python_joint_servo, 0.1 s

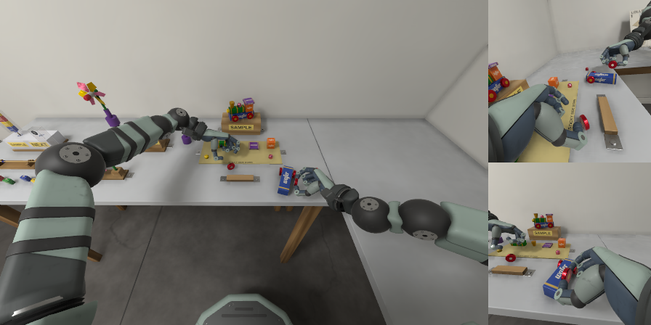R joints 138 75 36 144 18 32 -12, 447 -150 50, 29 73 -62, 95 -29 11, 13, tips 14 21 91, 14 55 92, 6 37 53, -8 36 47. L joints 106 23 48 59 -11 -66 -36, 561 46 42, -53 -39 -75, -50 86 -10, 25, tips 13 -13 90, 13 -65 91, 5 -37 63, -8 -34 55. Torso joints 540. Base. Head 0 47. Camera 134 -2 473, 68 0 -73, 0 -100 0
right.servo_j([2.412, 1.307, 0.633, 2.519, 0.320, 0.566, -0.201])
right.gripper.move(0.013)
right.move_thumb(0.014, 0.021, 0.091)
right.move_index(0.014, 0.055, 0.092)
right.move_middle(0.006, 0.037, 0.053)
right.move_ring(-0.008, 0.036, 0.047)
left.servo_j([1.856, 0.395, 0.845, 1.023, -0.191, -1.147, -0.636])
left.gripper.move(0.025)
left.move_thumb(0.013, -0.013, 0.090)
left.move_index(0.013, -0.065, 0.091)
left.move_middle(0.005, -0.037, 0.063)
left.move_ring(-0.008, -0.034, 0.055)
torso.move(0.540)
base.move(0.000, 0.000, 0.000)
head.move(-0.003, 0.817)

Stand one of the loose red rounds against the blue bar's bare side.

right.servo_j([2.321, 1.374, 0.666, 2.516, 0.290, 0.578, -0.301])
right.gripper.move(0.000)
right.move_thumb(0.014, 0.026, 0.089)
right.move_index(0.015, 0.048, 0.089)
right.move_middle(0.005, 0.037, 0.053)
left.gripper.move(0.026)
left.move_thumb(0.013, -0.013, 0.091)
left.move_index(0.013, -0.065, 0.092)
